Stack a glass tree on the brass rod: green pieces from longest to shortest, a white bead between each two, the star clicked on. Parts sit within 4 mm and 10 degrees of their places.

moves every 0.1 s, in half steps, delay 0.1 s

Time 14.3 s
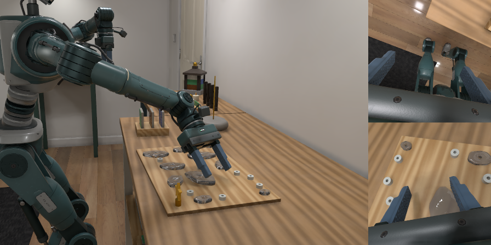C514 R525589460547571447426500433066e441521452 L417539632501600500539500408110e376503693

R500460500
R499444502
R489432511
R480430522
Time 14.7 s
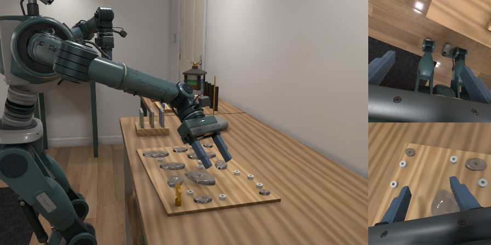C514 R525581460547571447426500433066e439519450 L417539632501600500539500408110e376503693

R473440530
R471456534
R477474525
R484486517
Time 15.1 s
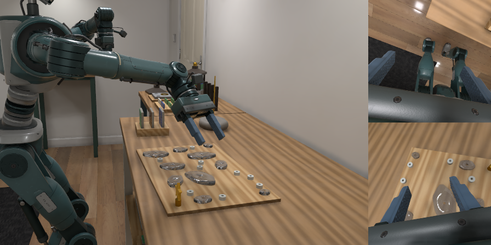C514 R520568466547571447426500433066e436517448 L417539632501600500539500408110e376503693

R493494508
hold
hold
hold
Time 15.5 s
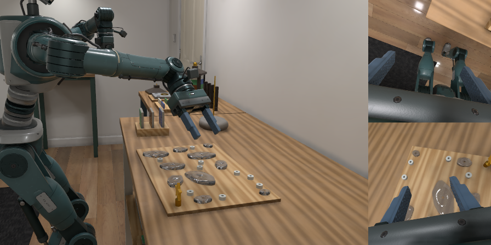C514 R518566468547571447426500433066e436517448 L417539632501600500539500408110e376503693

R498512499
R495526496
R491548490
R490566487
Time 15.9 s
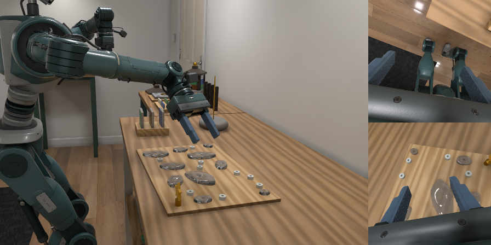C514 R517570467547571447426500433066e435517448 L417539632501600500539500408110e376503693

R488578487
R490576487
R492556493
R497536497
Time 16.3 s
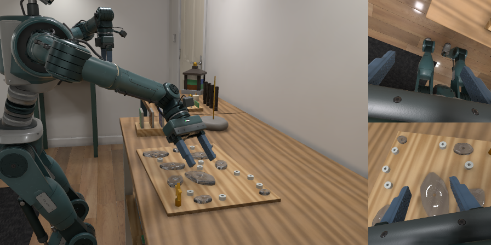C514 R515586465547571447426500433066e436519448 L417539632501600500539500408110e376503693

R498518499
hold
hold
R500498500
hold
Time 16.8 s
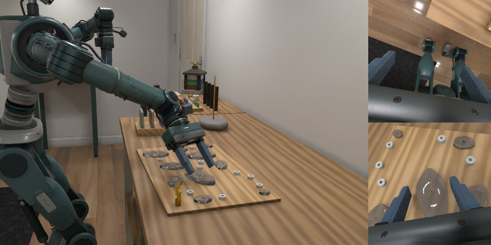C514 R515589464547571447426500433066e436520449 L417539632501600500539500408110e376503693

hold
R500502500
R500506500
R502510501
R502510501
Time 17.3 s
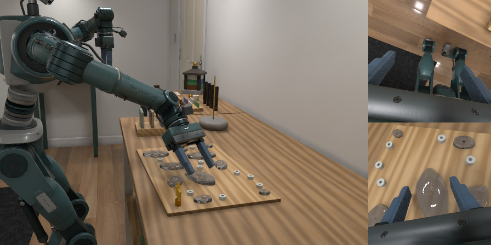C514 R515589464547571447426500433066e437520449 L417539632501600500539500408110e376503693

R500510500
R498510499
R500508500
R501508498
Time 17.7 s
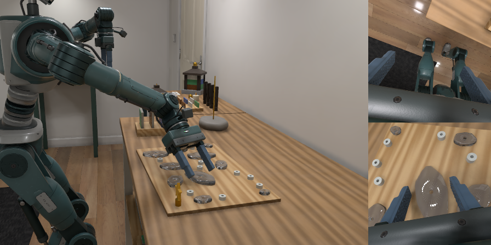C514 R515592464547571447426500433066e437520449 L417539632501600500539500408110e376503693

R501510498
R500510500
R499508502
R500508500
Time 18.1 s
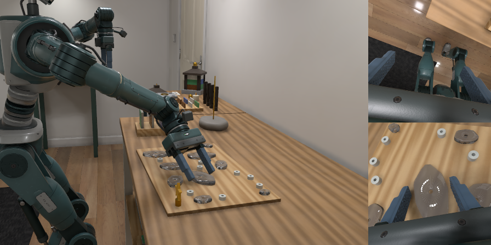C514 R515593464547571447426500433066e438521450 L417539632501600500539500408110e376503693

R500508500
R500508500
R500500500
hold
hold
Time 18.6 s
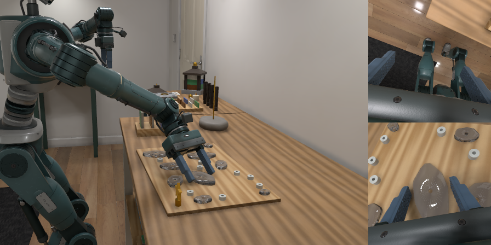C514 R515594464548570447425500433066e438521450 L417539632501600500539500408110e376503693

hold
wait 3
R500500500500500500478
hold
hold
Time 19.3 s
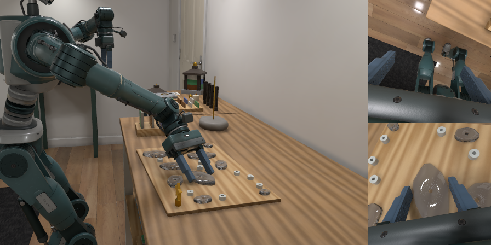C514 R515594464547571447426500433058e438521450 L417539632501600500539500408110e376503693

hold
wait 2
R500488500
R499474502500498500500
R504454512500494500500
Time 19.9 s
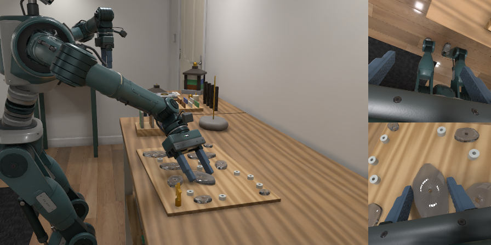C514 R515594464547571447426500433057e438521450 L417539632501600500539500408110e376503693

R510440528500490500500
R519438555500480500500
R525444579500470500500
R529446595500464500500
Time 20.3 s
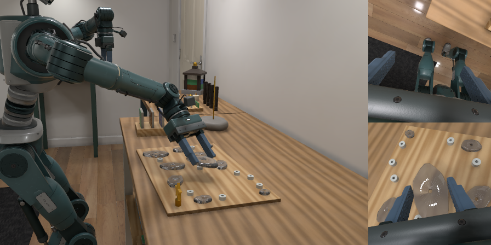C514 R517583470551571452432500427057e437519449 L417539632501600500539500408110e376503693

R529448600500464500500
R528448602500464500500
R526446603501462498500
R521446603501462498500
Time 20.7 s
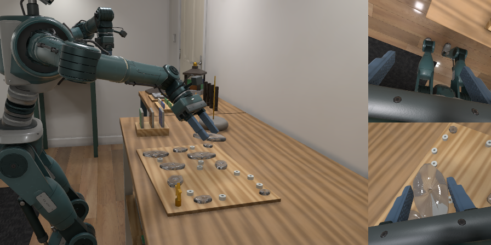C514 R523571491562571466453500412057e442520452 L417539632501600500539500408110e376503693

R520448602500464500500
R517448604500464500500e536492529
R514448605500462500500
R511448603500462500500
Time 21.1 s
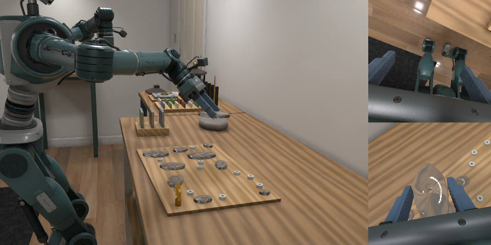C514 R527560513569571485479500402057e449519458 L417539632501600500539500408110e376503693

R508448604502464501500
R505448605502464501500
R504448605500464500500
R502448604501464498500e535482546
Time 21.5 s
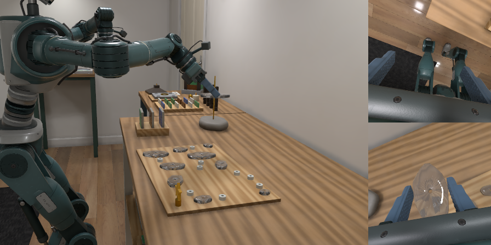C514 R529549536570571504506500400057e457518467 L417539632501600500539500408110e376503693

R499448605501464498500
R496454606500464500500
R497462611502466501500
R502474613502470501500
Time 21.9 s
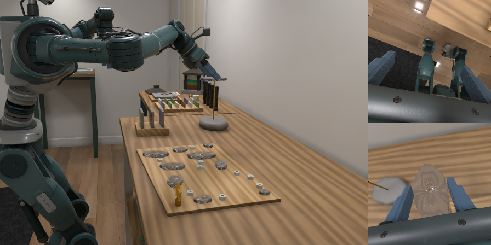C514 R529538558567571523533499405057e464514478 L417539632501600500539500408110e376503693

R506488610500474500500
R508498600501478498500
R507502585501484498500
R505504558501490498500
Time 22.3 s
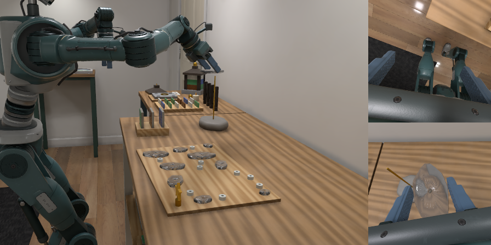C514 R530535582561571536551500414057e471513494 L417539632501600500539500408110e376503693

R504504534500494500500e506494528
R503504514
R500500504
hold
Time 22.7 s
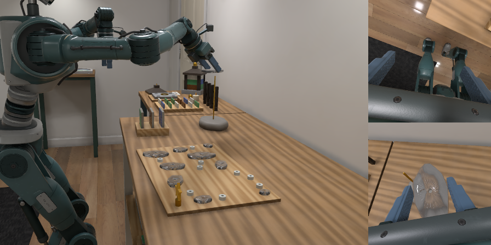C514 R531536591559571539555500417057e473513501 L417539632501600500539500408110e376503693

hold
R503500510
R506502524
R510506545
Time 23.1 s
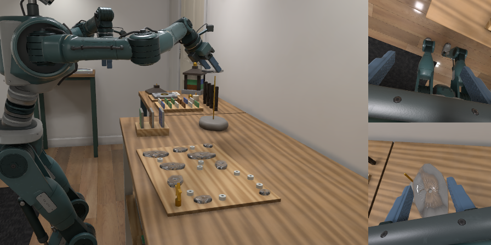C514 R531536592559571539555500417057e473513501 L417539632501600500539500408110e376503693

R514508562
R515510566501500498500
R514512557
R510514540
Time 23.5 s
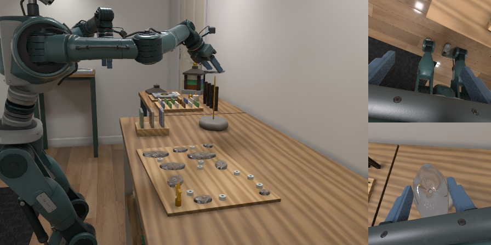C514 R534538605559571539555500417057e474513513 L417539632501600500539500408110e376503693

R505512526
R502506512
hold
hold
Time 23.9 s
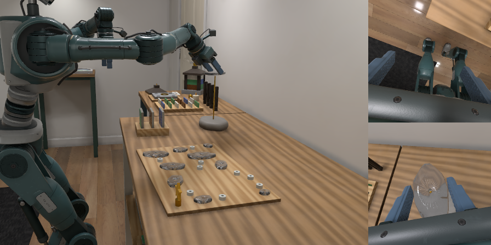C514 R535540609559571539555500417057e474514520 L417539632501600500539500408110e376503693

R500500500
R501502503
R500504504
R501506503
R500506500
R500508500
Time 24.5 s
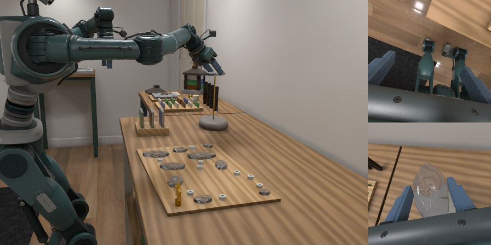C514 R535541610559571539555500417057e474514520 L417539632501600500539500408110e376503693

R500508500
R500508500
R500508500
R500508500
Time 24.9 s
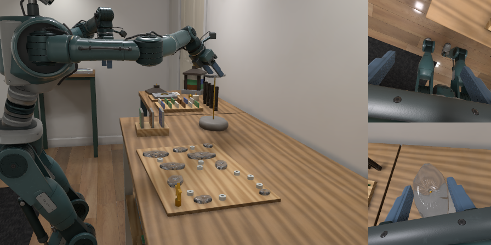C514 R536542610559571539555500417057e474515520 L417539632501600500539500408110e376503693

R500510500
hold
hold
hold
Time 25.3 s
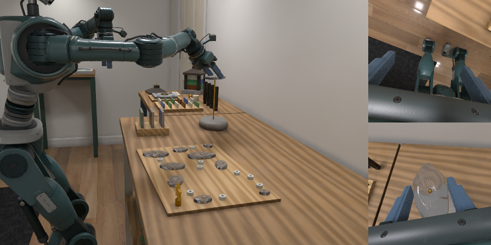C514 R536544610559571539555500417057e474516520 L417539632501600500539500408110e376503693

R498510499
R498524499
R500548500
R500564500
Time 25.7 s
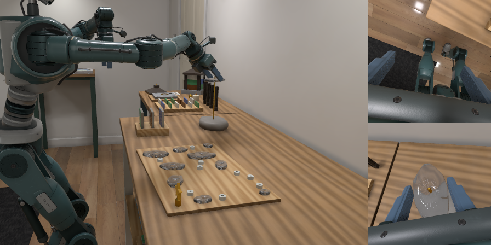C514 R535548610559571539555500417057e474518520 L417539632501600500539500408110e376503693

R500578500
R500578500
R498580499
R498580499
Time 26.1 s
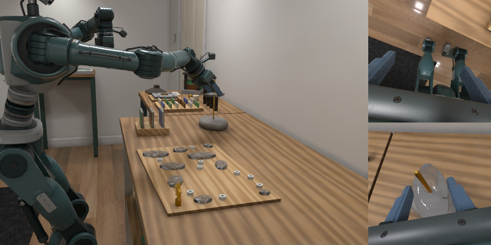C514 R536564610559571539555500417057e473525520 L417539632501600500539500408110e376503693

R498582499
R500578500e493530508
R500566500
R498550499
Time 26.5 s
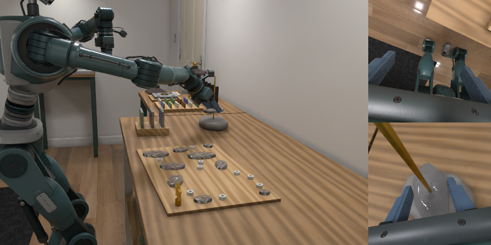C514 R536581610559571539555500417057e472533521 L417539632501600500539500408110e376503693

R498532499
R500520500
R500512500
R500510500
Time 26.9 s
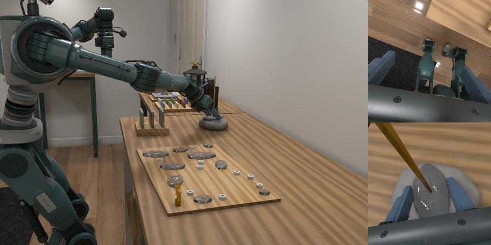C514 R536588610559570539555500417057e471536522 L417539632501600500539500408110e376503693

hold
hold
R498504499499500502510
R498500499499500502509
